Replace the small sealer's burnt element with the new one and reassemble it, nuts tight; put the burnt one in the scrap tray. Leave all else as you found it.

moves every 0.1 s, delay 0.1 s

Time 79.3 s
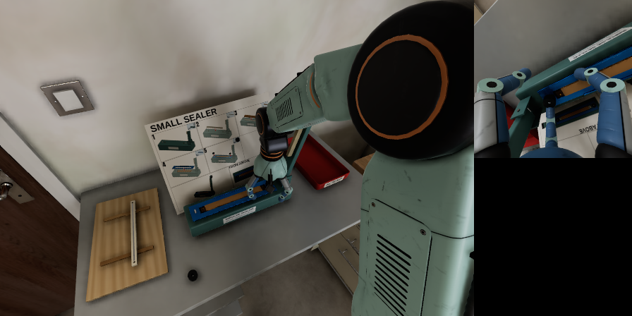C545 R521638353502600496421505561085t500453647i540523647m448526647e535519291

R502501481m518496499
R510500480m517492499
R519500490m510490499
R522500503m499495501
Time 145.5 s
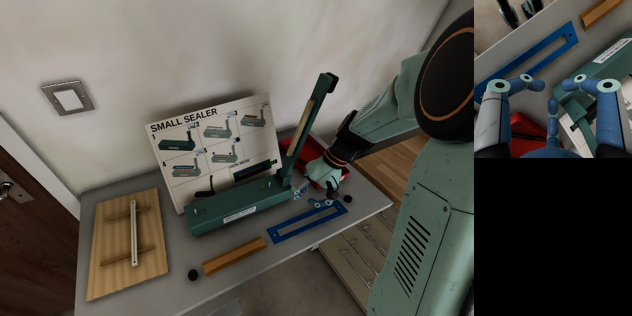C545 R546638346468594490422480560029t500478633i520512633m480512632e549519292

R466497482503482500500
R464497485503482500500
R463497488503482499500
R462498489503482499500
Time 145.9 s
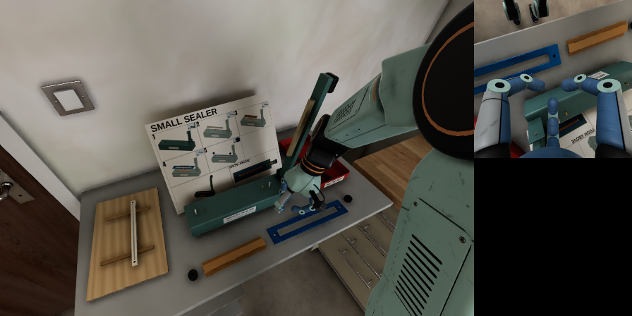C545 R531637338473595487409478535029t500478633i520512633m480512632e543516285

R461499491503482500500
R461499493504482500500
R460499495504482500500
R460499496503482500500
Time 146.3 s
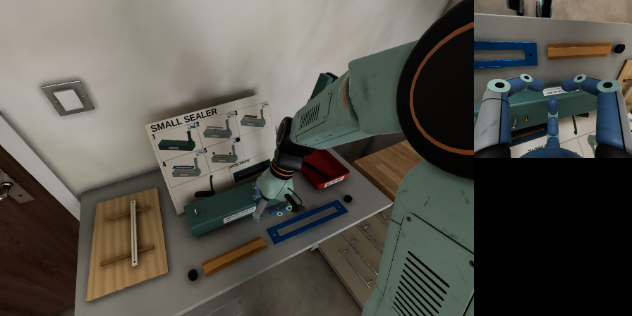C545 R514636333479597485402479507029t500478633i520512633m480512632e538515282

R460500498503482500500
R459500499504482500500
R461500500504483500500
R460500500503482500500
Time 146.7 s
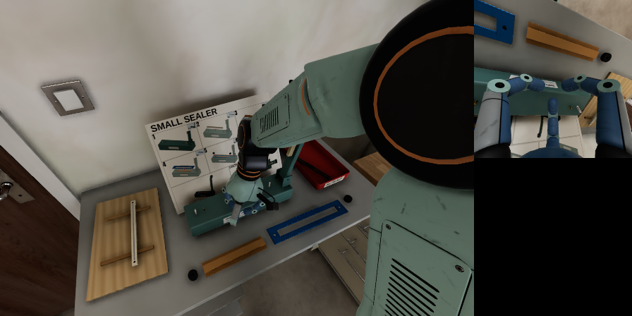C545 R496636333484598485404481479029t500478633i520512633m480512632e533516284

R460501500503482500500
R460501500504483500500
R460500500504482500500
R461500500504482500500
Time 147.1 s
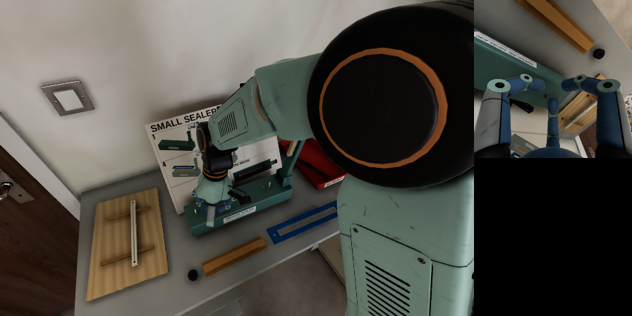C545 R478636333489598486414484452029t500478633i520512633m480512632e524520287

R460501500504483500500
R460501499504483500500
R459500498504482499500
R460500498504482499500
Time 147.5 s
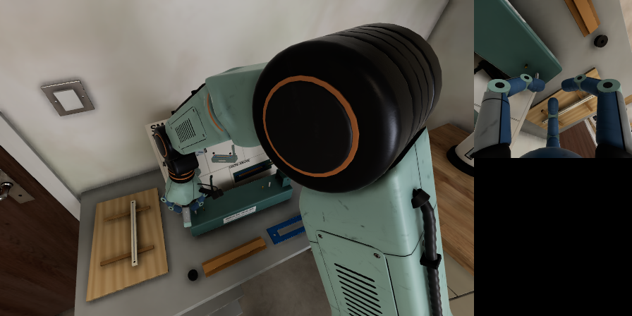C545 R461636333494599490430488430029t500478633i520512633m480512632e515524290

R461500498503482500500
R461500498503482500500
R460500498504482500500
R460500498504482500500
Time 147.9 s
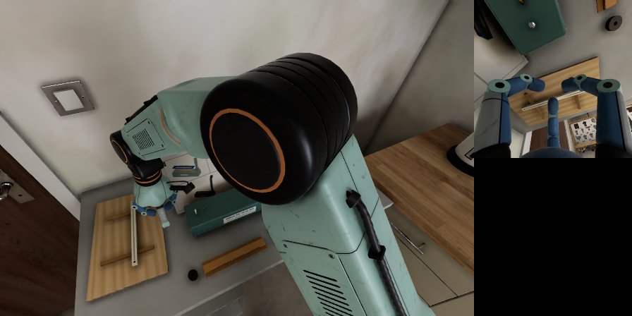C545 R443636333498600494452493412029t500478633i520512633m480512632e504530291

R461500498504483500500
R466502499503485500500
R477506499502490500500
R488509499502494500500
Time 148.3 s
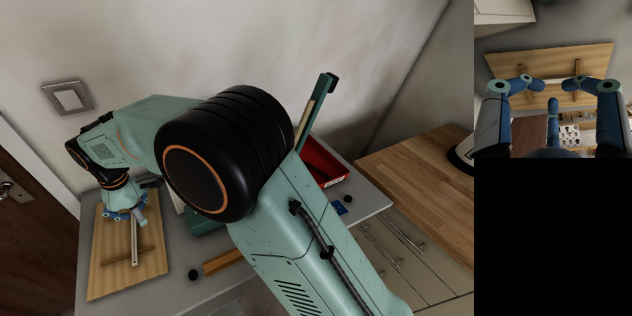C545 R427636332500600499476499403029t500478633i520512633m480512632e493538292

R496507500
R498503500500499501500
hold
R500500500500500500500
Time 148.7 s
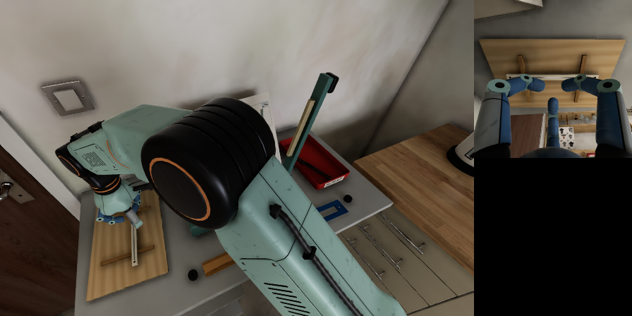C545 R423639332500600500482500402029t500478633i520512633m480512632e490540292

R500500500
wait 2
R498510500
R497520500
R496528499
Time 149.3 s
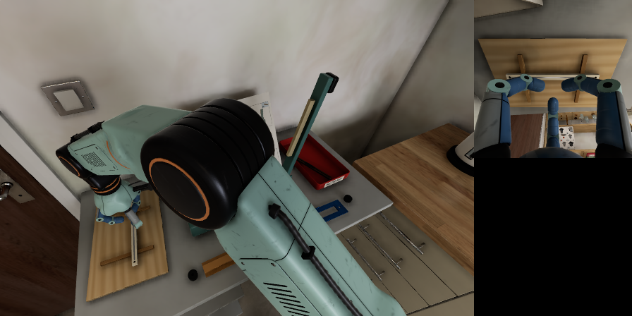C545 R423641332500600500482500402029t500478633i520512633m480512632e490541292

R495529499
R497525499
R499519500
R500512500
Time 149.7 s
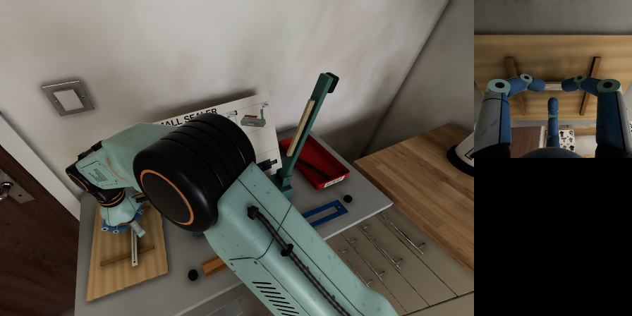C545 R421653332500600500482500402029t500478633i520512633m480512632e486547294

R501507500
R500503500
R500501500
Rt500505500i496497500m504498500
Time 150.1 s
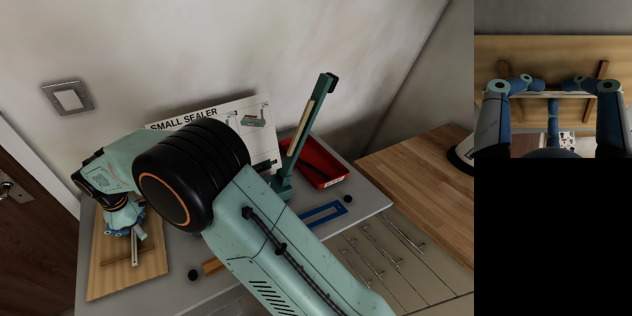C545 R421656332500600500482500402029t500478633i520512633m480512632e485548295

hold
R500500500i496498500m504497500
Rt500503500i495498500m504497500
Rt500499499i499500499m501499499
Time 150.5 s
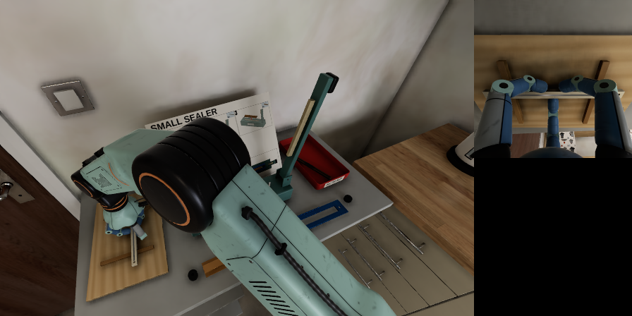C545 R421656332500600500482500402021t500482633i516509633m483510633e485548295

Rt500501498i497498497m503498497
Rt500502498i497498497m504498497
Ri496498498
Rm504498498
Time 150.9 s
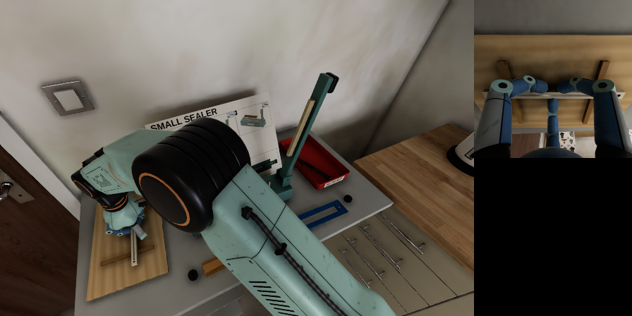C545 R421657332500600500482500402019t500482632i515507631m484509632e485548295

Ri497500499m504497498
Rt500502499m505497498
R500497500
R500493500
R500491500
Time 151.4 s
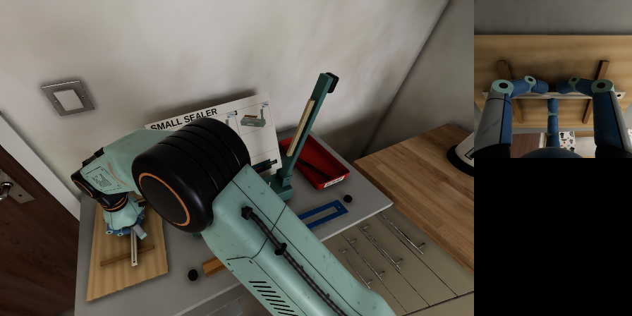C545 R421656332500600500482500402017t500483631i514507631m485509632e485548295

R500491500
R500488500
R500485500
R500490500m505497497
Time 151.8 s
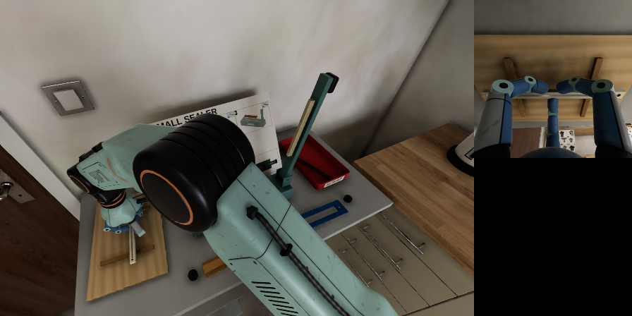C545 R421652332500600500482500402017t500483631i514507631m485509632e486546294

hold
R500500500i497501500
hold
R500498499500501500500
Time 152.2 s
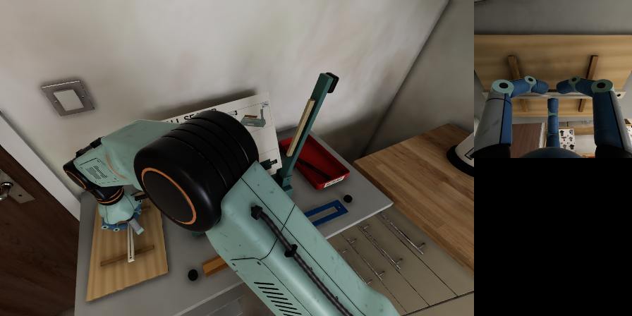C545 R421649332500600500482500402017t500483631i514507631m485509632e487545293

R503490497500502500500i497501499
R508483494500504500500
R516480488500510500500i497499498
R524481482500516500500
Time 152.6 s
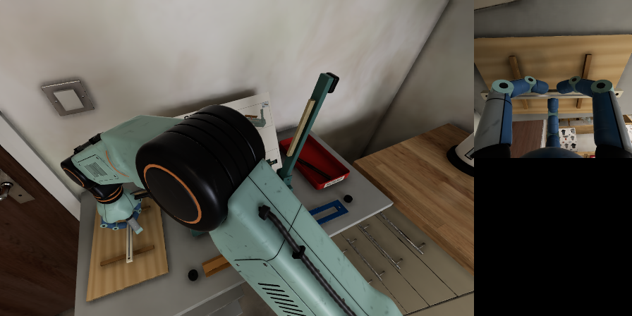C545 R423645330500600500479500402017t500483631i514507632m485509632e489542292

R529482481500518500500
R530483483500518500500
R530486489500518500500
R530490496500518500500
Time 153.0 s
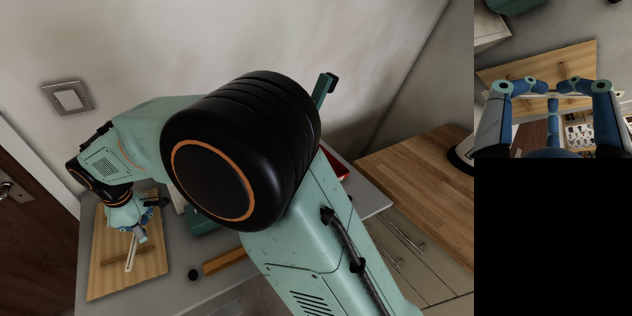C545 R434637323499600501454500411017t500483631i514506631m485509632e500530286

R532493503500519500500
R532495509500519500500
R532497514500519500500
R532499517500518500500
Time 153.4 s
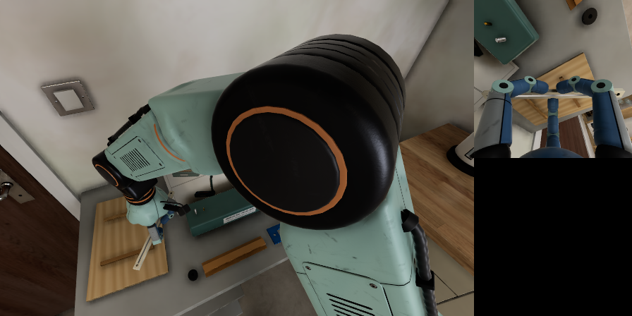C545 R448634323498600502431500428017t500483631i514506631m485509632e510523283

R533500518500518500500
R533500519500518500500i497500499
R533501519501518499500
R532501519501518499500
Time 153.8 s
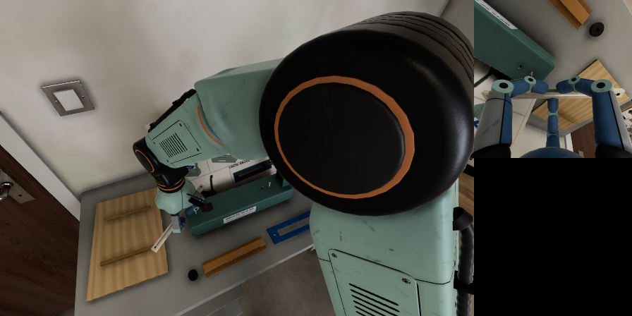C545 R463634331498600502414499450017t500483631i514506631m485509632e517520284

R532501519500519500500
R532500519500519500500m504497497
R532500519501518500500
R533501519501518500500
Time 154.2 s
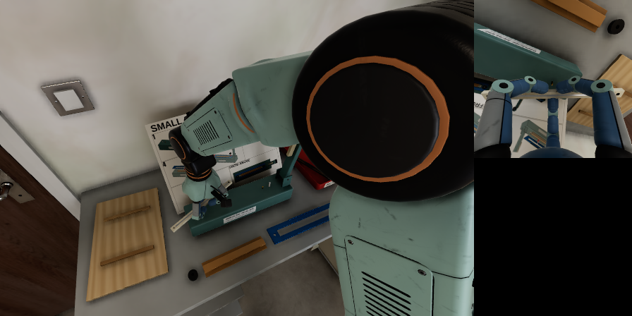C545 R477634339499600503403499476017t500483631i514506631m485509632e523519285

R532501519501518500500i497501499
R530501518501517500500
R524507514500513500500
R517513510500509499500i497499498
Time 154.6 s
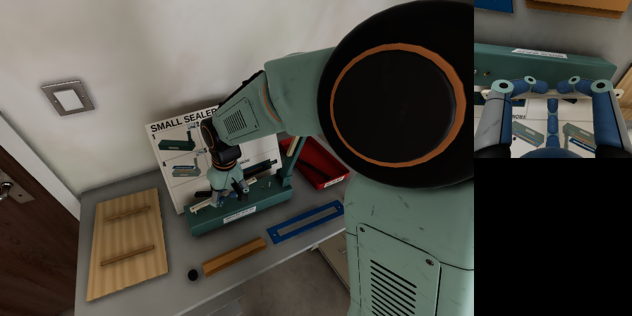C545 R491634347499600504400498504017t500483631i513507631m484509632e528518286

R508515505501505499500
R503514501501502500500
R501510500
R500505500m505498498
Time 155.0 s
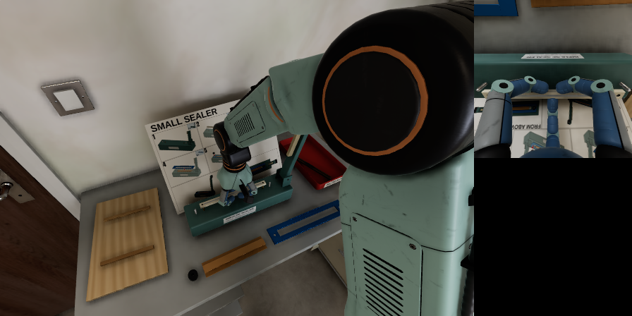C545 R496640350499600504401499513017t500483631i513506631m484509632e527520290

hold
hold
R500500500i497500499
hold
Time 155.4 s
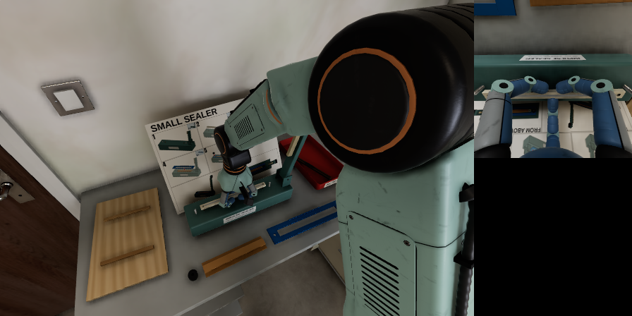C545 R496642350499600505401499513017t500484631i513506631m484509632e527521291

hold
R500501500
R500503500m505497497
R501504499
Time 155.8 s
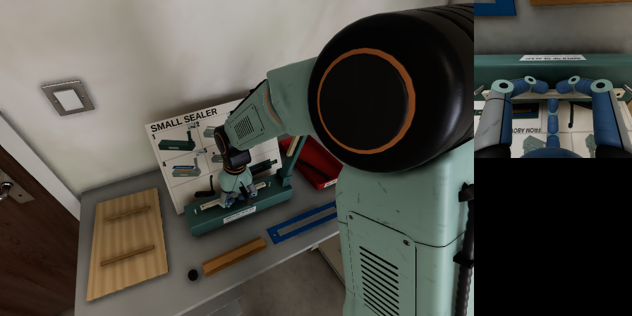C545 R496642350499600505401499513017t500484631i513506631m484509632e527521291

R501504499
R500505500
R500505501
R500504500
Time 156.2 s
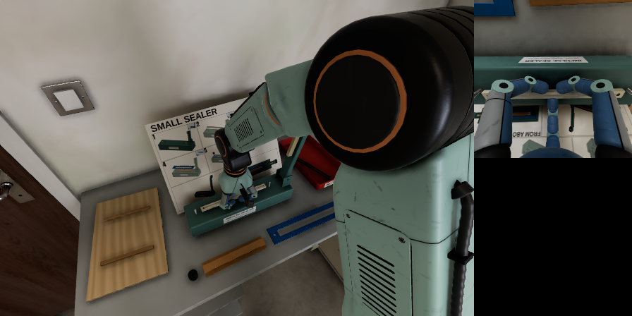C545 R496644350499600505401499513017t500484631i513506631m484509632e526521292

R500504500i497501499
R500503500
R500500500
hold
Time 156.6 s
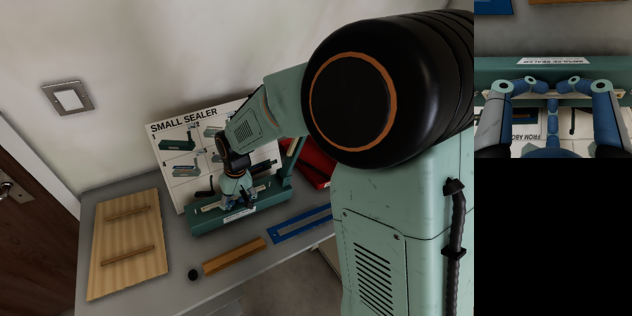C545 R496645350499600505401499513016t500484631i513506631m485509632e526522293

hold
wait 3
Rt500501500i498500499m503498498
Ri499500500m501499500
Rt500499500i501501500m499501500
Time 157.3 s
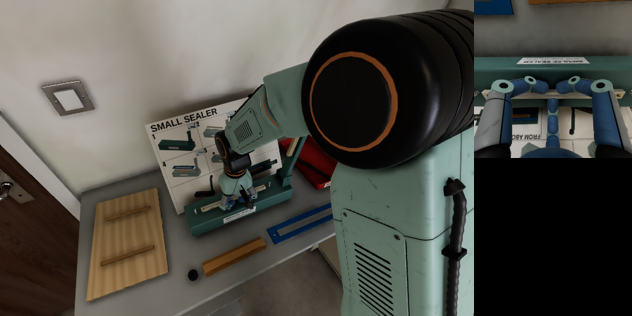C545 R496645350499600505401499513017t500484631i513506631m484509632e526522292

Rt500496500i503502500m497502500
Rt500495500i504503500m497502500
Ri503502500
Rm498501500
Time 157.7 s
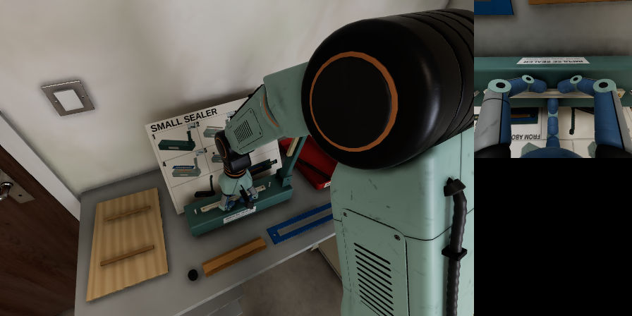C545 R496645350499600505401499513024t500480631i516508631m482510632e526522292

Rt500499500i502501500
R500498499t500496500i505503501m496502500
R500489497t500495501i506504501
R500481490499500500500i504503501
R500483473i502502501
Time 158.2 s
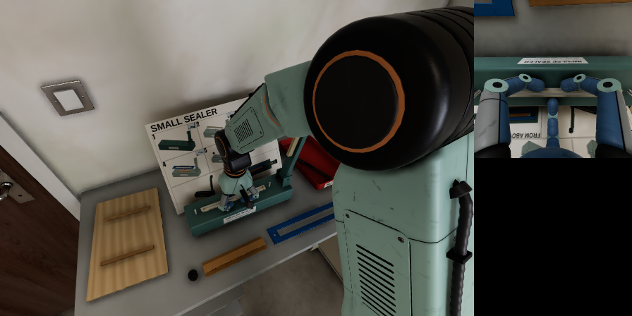C545 R496643349499600505401499513032t500476631i521511632m478512632e527521291

R500491457498500500500
R500497450498499500500
R500500448498499499500
R500503448497499499500
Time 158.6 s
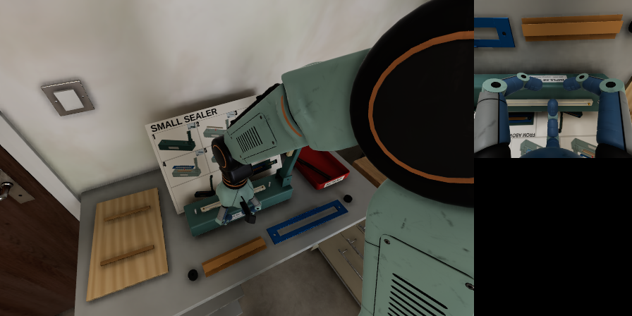C545 R496638333499600503401499512036t500474632i522513632m477513632e531515280

R500507453
R499510469498500500500
R499511484
R500508494
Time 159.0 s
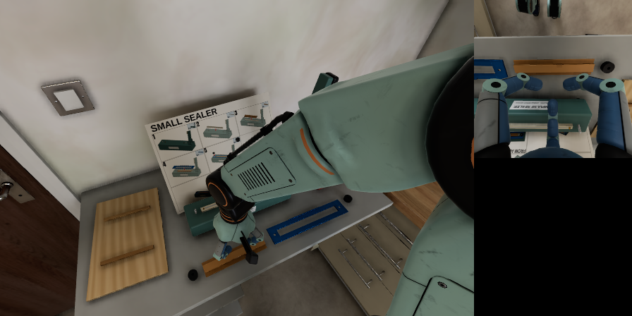C545 R496641314500600501401500512036t500474632i522513632m477513632e534512272

R500504498
hold
hold
R500500500
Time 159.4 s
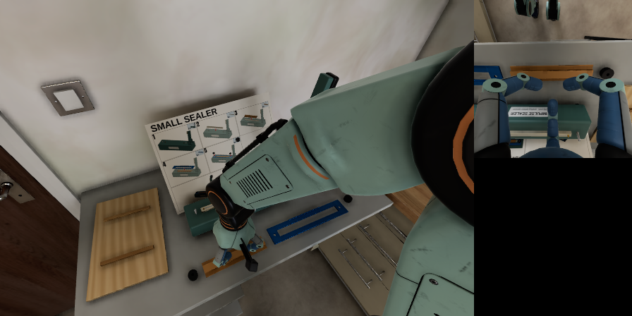C545 R496643312500600500401500512036t500474632i522513632m477513632e533513273

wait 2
R500509500
R500519500
R500527500
R500529500
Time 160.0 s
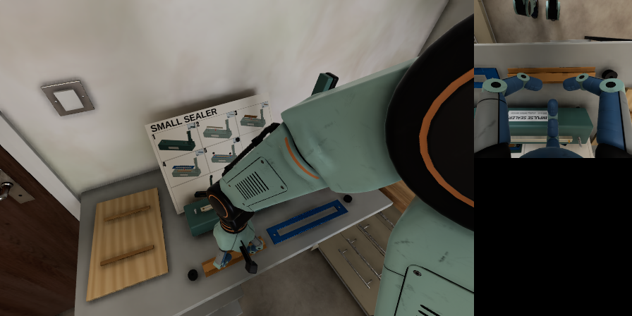C545 R496646312500600500401500512036t500474632i522513632m477513632e530514276

R500525500
R500519500
R500509499
hold
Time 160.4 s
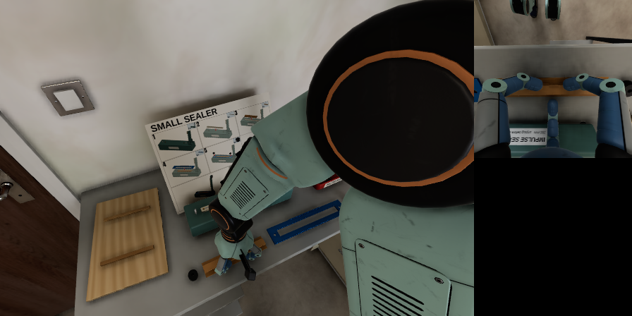C545 R496658312500600500401500512036t500474632i522513632m477513632e524518284

hold
hold
hold
R500502500
R500504500
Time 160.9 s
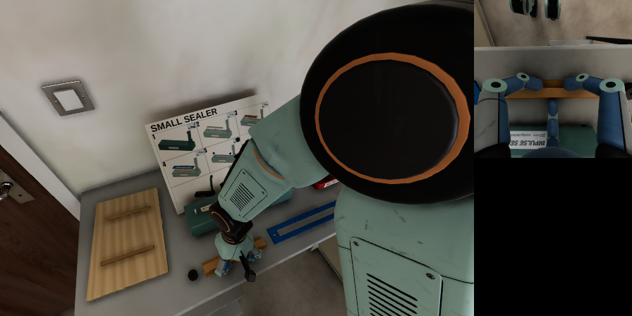C545 R496659311500600500401500512036t500474632i522513632m477513632e523518284

R500504500
R500504500
R500500500
Rt500500501m500501501
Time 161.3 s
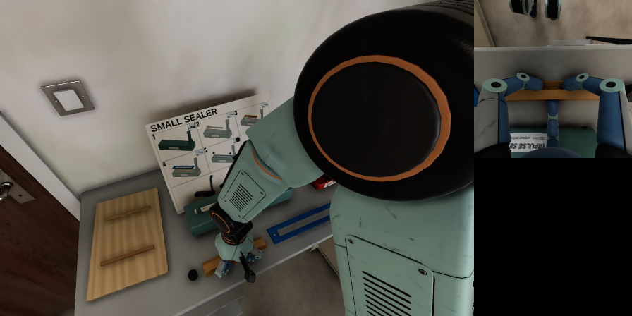C545 R496660311500600500401500512036t500474632i522513632m477513632e523519285

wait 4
Rt500505500i496498500m504498500
hold
Ri496498500m504497500
Rt500503500i496498500m504497500
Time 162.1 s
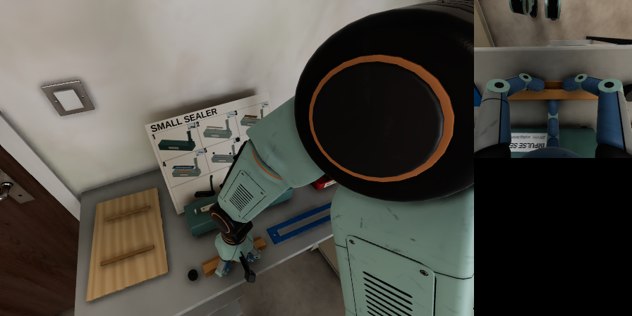C545 R496660311500600500401500512030t500477633i520512632m480512632e523519285

R500501501t500498500i496498500m499500500
Rt500499499i499499499m501499499
Rt500501498i496499497m504498497
Ri496499498
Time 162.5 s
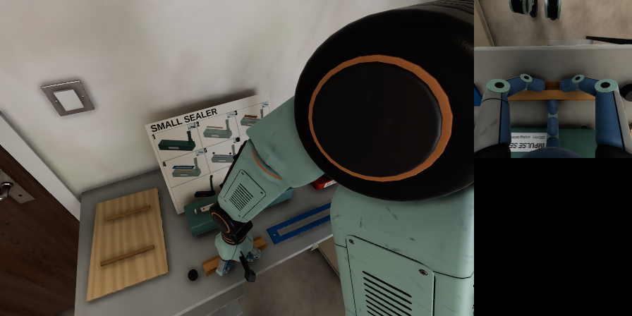C545 R496660312500600500401500512028t500478632i518510632m480511632e523519285

Rt500503499i496499498m505497498
hold
hold
R500501500
Rm505498498
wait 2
R500498499
R500495499
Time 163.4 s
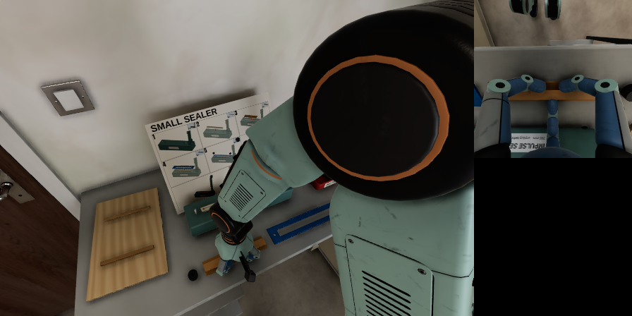C545 R496660312500600500401500512025t500479631i517509631m481510632e523519285

R500494500
R501494500
R500493500
R500491500m505497498
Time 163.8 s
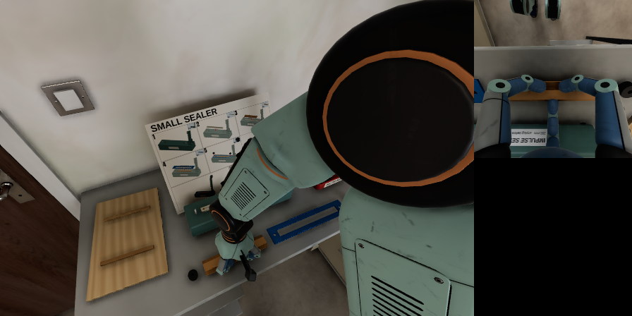C545 R496657311500600500401500512025t500479632i517509631m481511632e524518283

R500489500
R500489500
R500493500
hold
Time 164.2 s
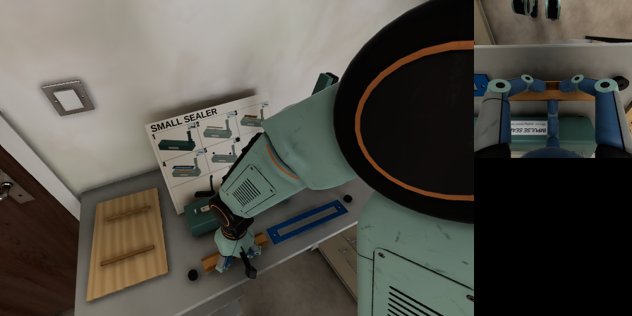C545 R496653311500600500401500512025t500479632i517509631m481510632e527516280

hold
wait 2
R500491502
R500482506
R500477517i497500499
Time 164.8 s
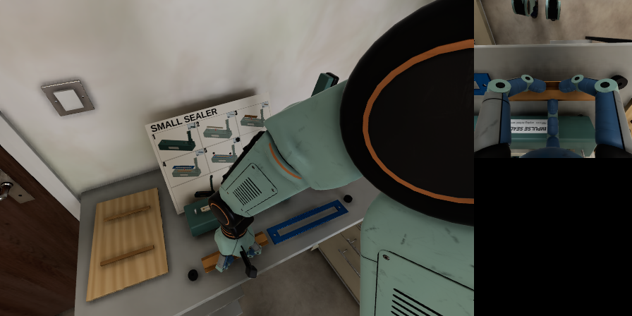C545 R496651312500600500401500512025t500479632i517509631m481510632e529515278

R500475529
R499477537
R498480542499500499500
R498484543
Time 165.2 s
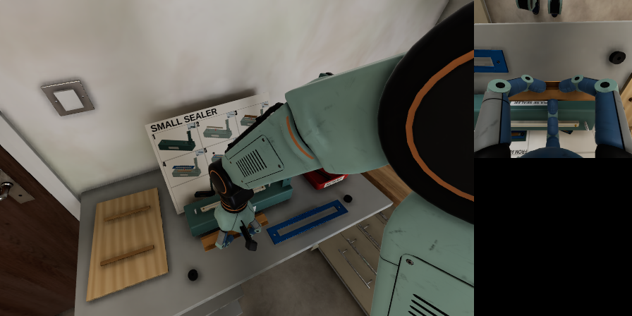C545 R496641323500600500401500512025t500479632i517509631m481510632e532514277

R498487544i496501499
R498490541
R499493535500500500500
R499503522
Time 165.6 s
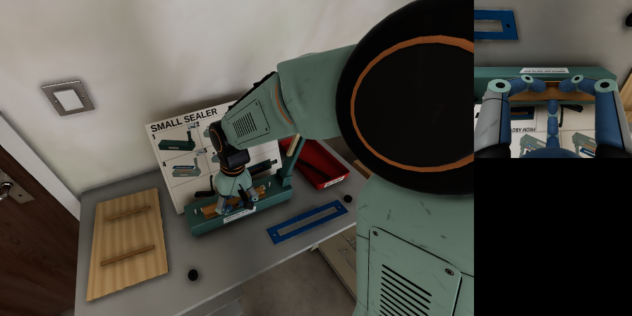C545 R495634342500600498401501512025t500479632i517509632m481510632e529517285

R499512510
R500515504
R500512501
R500508499
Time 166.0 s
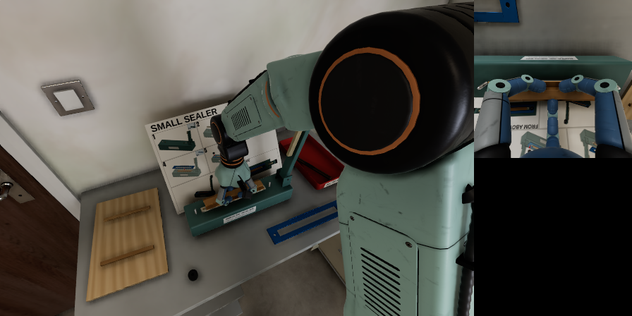C545 R495638349500600498401501511025t500479632i517509632m481510632e527521291

R500504500
R500502500
hold
hold
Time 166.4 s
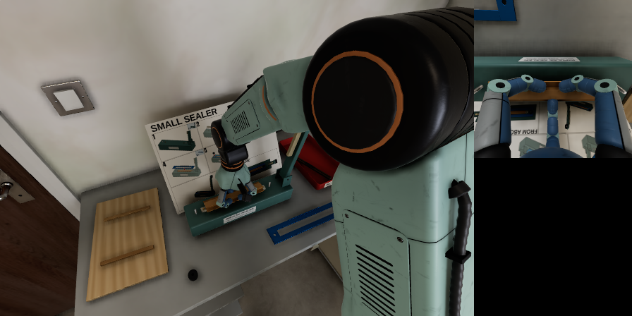C545 R495640349500600498401501512025t500479632i517509632m481510632e526521292

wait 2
R500501500501501501500
R500501499503501501500
R500501499504500501500
R500501499504500502500i497499498m505498498
